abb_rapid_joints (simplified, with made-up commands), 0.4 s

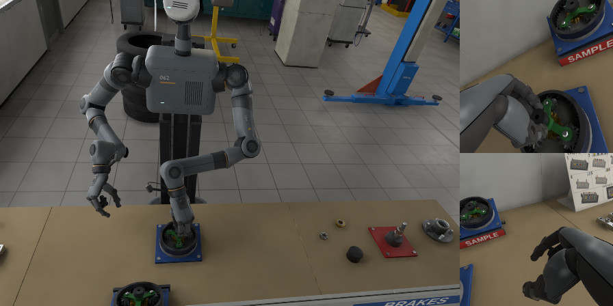R joints -21 39 -19 128 3 -50 92, 478 -240 113, 33 53 -78, 78 -62 -9, 23, tips 17 19 124, 26 73 125, 6 44 75, -13 41 67. L joints 37 20 -64 94 5 -94 97, 548 8 84, 0 -1 -100, -89 -46 0, 23, tips 17 -27 123, 25 -67 125, 6 -66 124, -14 -43 56. Torso joints 733. Base. Camera 1276 1 1034, -77 16 -62, 10 99 13
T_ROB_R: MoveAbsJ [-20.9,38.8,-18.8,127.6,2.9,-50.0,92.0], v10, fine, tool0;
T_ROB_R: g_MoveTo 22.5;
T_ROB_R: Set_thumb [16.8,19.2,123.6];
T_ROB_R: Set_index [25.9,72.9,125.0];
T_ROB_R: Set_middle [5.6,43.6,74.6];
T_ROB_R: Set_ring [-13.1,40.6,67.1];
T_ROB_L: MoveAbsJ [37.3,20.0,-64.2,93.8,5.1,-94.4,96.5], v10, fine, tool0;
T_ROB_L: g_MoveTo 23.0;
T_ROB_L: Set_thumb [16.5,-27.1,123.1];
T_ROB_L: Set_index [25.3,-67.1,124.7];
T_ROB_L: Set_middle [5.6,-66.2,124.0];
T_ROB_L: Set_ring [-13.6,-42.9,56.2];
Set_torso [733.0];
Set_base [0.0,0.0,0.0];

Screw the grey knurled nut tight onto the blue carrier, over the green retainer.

T_ROB_R: MoveAbsJ [-21.1,38.6,-18.7,127.5,2.6,-49.3,92.0], v10, fine, tool0;
T_ROB_R: g_MoveTo 23.1;
T_ROB_R: Set_thumb [16.9,19.2,123.6];
T_ROB_R: Set_index [25.2,73.1,124.9];
T_ROB_R: Set_middle [5.6,43.8,74.2];
T_ROB_R: Set_ring [-13.1,40.7,67.1];
T_ROB_L: MoveAbsJ [37.1,19.8,-64.4,93.3,4.8,-94.0,96.7], v20, fine, tool0;
T_ROB_L: g_MoveTo 8.1;
T_ROB_L: Set_thumb [19.3,-47.2,117.0];
T_ROB_L: Set_index [24.3,-55.9,121.4];
T_ROB_L: Set_middle [5.6,-57.2,120.9];
T_ROB_L: Set_ring [-13.4,-42.5,56.5];
